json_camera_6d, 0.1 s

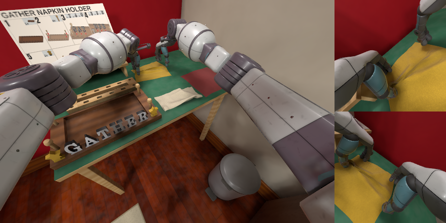R -34 -361 865, 0 67 75, -59 -60 54, 80, tips 21 8 153, 30 108 155, 6 108 154. L -213 -297 852, 1 66 75, 35 70 -62, 60, tips 21 -17 153, 30 -97 155, 6 -98 154. Base. Camera 457, 0 -67 -75
{"right": {"position": [-0.034, -0.361, 0.865], "rotation": [-0.806, 0.440, -0.397, -0.592, -0.602, 0.535], "gripper": 0.080, "thumb": [0.021, 0.008, 0.153], "index": [0.030, 0.108, 0.155], "middle": [0.006, 0.108, 0.154]}, "left": {"position": [-0.213, -0.297, 0.852], "rotation": [0.937, -0.264, 0.227, 0.348, 0.699, -0.625], "gripper": 0.060, "thumb": [0.021, -0.017, 0.153], "index": [0.030, -0.097, 0.155], "middle": [0.006, -0.098, 0.154]}, "base": [0.000, 0.000, 0.000]}

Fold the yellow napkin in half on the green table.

{"right": {"position": [-0.034, -0.361, 0.866], "rotation": [-0.806, 0.439, -0.397, -0.592, -0.602, 0.536], "gripper": 0.080, "thumb": [0.021, 0.007, 0.153], "index": [0.030, 0.108, 0.155], "middle": [0.006, 0.108, 0.155]}, "left": {"position": [-0.213, -0.296, 0.854], "rotation": [0.937, -0.264, 0.228, 0.349, 0.697, -0.626], "gripper": 0.061, "thumb": [0.021, -0.018, 0.153], "index": [0.030, -0.099, 0.155], "middle": [0.006, -0.099, 0.155]}, "base": [0.000, 0.000, 0.000]}
